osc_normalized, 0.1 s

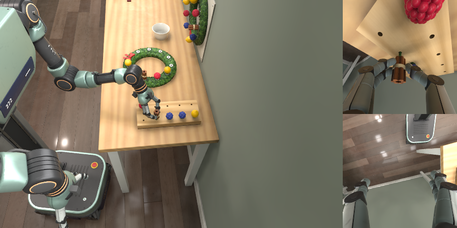R 397 -332 342, 0 0 -100, 0 100 0, 126, tips 0 -75 146, 12 74 147, -12 74 147. L 571 173 84, 46 -24 -86, 47 89 0, 19, tips 0 19 145, 12 -16 147, -12 -19 147. Base. Camera 644 -484 1048, 0 57 -82, 99 9 6

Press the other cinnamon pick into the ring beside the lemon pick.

[0.000, 0.000, 0.000, 0.000, 0.000, 0.000, -1.00, 0.000, 0.000, 0.000, 0.000, 0.000, 0.000, 0.000, 0.000, 0.000, -0.002, 0.000, 0.049, 0.000, 0.000, 0.000, 0.95, 0.000, 0.000, 0.000, 0.000, 0.006, -0.002, 0.000, 0.000, 0.000, 0.000, 0.000, 0.000]
